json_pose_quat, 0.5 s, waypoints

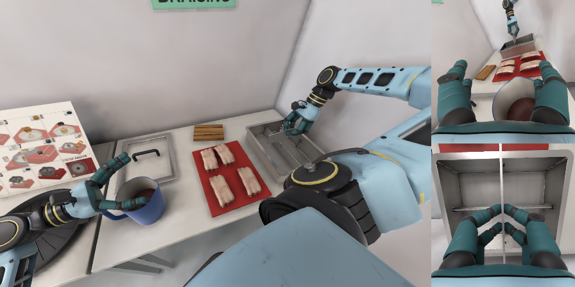R 250 -587 135, 14 28 -95, 92 -40 1, 0, tips 19 -7 129, 19 5 130, -19 6 130, -19 -6 130. L 413 -16 185, -11 -99 -6, -91 12 -39, 112, tips 19 66 131, 19 -66 131, -19 -66 131, -19 66 131. Base. Camera 112 -55 535, 53 -45 -72, -65 -76 0
{"right": {"position": [0.250, -0.587, 0.135], "rotation": [0.082, -0.826, -0.540, -0.135], "gripper": 0.000, "thumb": [0.019, -0.007, 0.129], "index": [0.019, 0.005, 0.130], "middle": [-0.019, 0.006, 0.130], "ring": [-0.019, -0.006, 0.130]}, "left": {"position": [0.413, -0.016, 0.185], "rotation": [0.410, 0.367, -0.627, 0.552], "gripper": 0.112, "thumb": [0.019, 0.066, 0.131], "index": [0.019, -0.066, 0.131], "middle": [-0.019, -0.066, 0.131], "ring": [-0.019, 0.066, 0.131]}, "base": [0.000, 0.000, 0.000]}

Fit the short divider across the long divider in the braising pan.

{"right": {"position": [0.255, -0.576, 0.113], "rotation": [0.075, -0.828, -0.542, -0.124], "thumb": [0.019, 0.013, 0.118], "index": [0.019, -0.025, 0.107], "middle": [-0.019, -0.025, 0.107], "ring": [-0.019, 0.025, 0.107]}, "left": {"position": [0.413, -0.016, 0.184], "rotation": [0.407, 0.365, -0.628, 0.554], "ring": [-0.019, 0.070, 0.129]}}
